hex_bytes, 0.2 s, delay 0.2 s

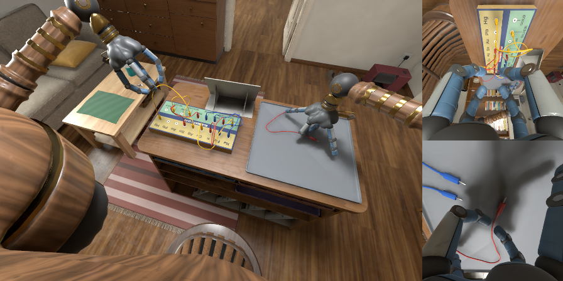R 469 696 509, 1 100 0, -87 0 -50, 16, tips 0 -18 163, 146 0 158, 0 17 163, -146 0 158. L -228 450 558, 49 86 -16, -36 37 86, 49, tips 0 34 179, 35 0 179, 0 -35 179, -35 0 179. Base. Camera 723, 0 83 55, 100 0 0

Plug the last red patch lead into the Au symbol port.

7EA8157748008039B5EBA800800800800800800800800800800800800800800800800800800BF6800800800800800800800800800800800800800800800
